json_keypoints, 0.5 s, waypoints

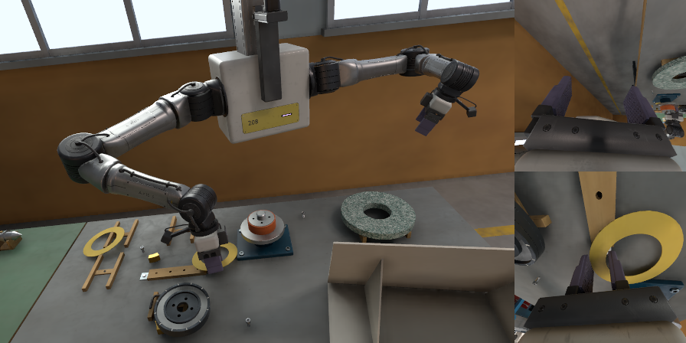R 450 -318 26, 15 4 -99, -97 19 -14, 27. L 309 441 188, -30 -30 -91, 72 -70 -1, 84. Base. Camera 1073 -371 627, -83 26 -49, 34 94 -9
{"right": {"points": [431.5, -322.5, 144.4, 472.7, -322.3, 29.3, 427.3, -313.4, 22.6]}, "left": {"points": [344.7, 476.7, 297.1, 346.6, 404.4, 188.0, 271.6, 476.9, 188.6]}, "base": [0.0, 0.0, 0.000]}

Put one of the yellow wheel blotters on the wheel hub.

{"right": {"points": [427.5, -321.4, 202.6, 466.2, -320.1, 87.0, 424.2, -312.9, 81.1]}, "left": {"points": [344.9, 476.7, 297.1, 346.6, 404.5, 188.0, 271.7, 477.0, 188.7]}, "base": [0.1, 0.0, 0.000]}
